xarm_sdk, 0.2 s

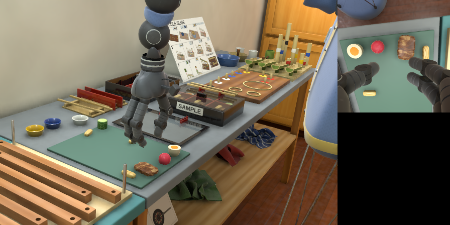R 554 188 97, -1 -1 -100, 36 93 -1, 51, tips 0 -38 176, 15 36 178, -15 36 178. Camera 196 1080 520, 30 -89 -35, -93 -35 8
arm.set_servo_cartesian([553.6, 187.5, 96.9, -179.4, -0.1, 159.0])
arm.set_gripper_position(286)
arm.move_thumb(0.0, -37.7, 176.4)
arm.move_index(15.2, 36.1, 178.1)
arm.move_middle(-15.2, 36.1, 178.2)

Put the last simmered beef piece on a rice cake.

arm.set_servo_cartesian([541.4, 223.4, 80.6, -179.8, -0.2, 158.4])
arm.set_gripper_position(288)
arm.move_thumb(0.0, -37.9, 176.4)
arm.move_index(15.2, 36.3, 178.0)
arm.move_middle(-15.2, 36.3, 178.2)
